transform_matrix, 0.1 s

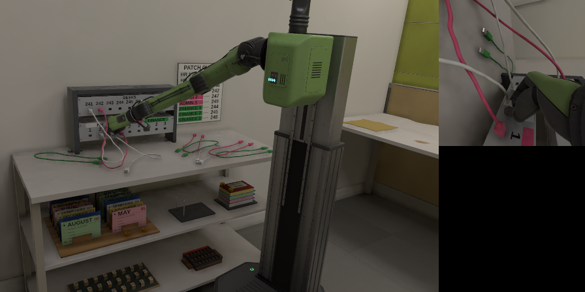R 328 -793 844, -9 -76 -64, 99 -13 1, 2, tips 18 35 124, 16 58 125, 7 45 63, -10 43 56. Base. Camera 1159 797 1352, -67 -68 -30, -73 68 7
matrix: 0.093 0.992 -0.089 0.328 0.635 -0.128 -0.762 -0.793 -0.767 0.015 -0.641 0.844; gripper: 0.002; thumb: 0.018 0.035 0.124; index: 0.016 0.058 0.125; middle: 0.007 0.045 0.063; ring: -0.010 0.043 0.056
base: 0.000 0.000 0.000

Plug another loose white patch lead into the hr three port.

matrix: 0.095 0.990 -0.102 0.322 0.628 -0.139 -0.766 -0.801 -0.773 0.009 -0.635 0.843; gripper: 0.000; thumb: 0.019 0.064 0.110; index: 0.022 0.028 0.109
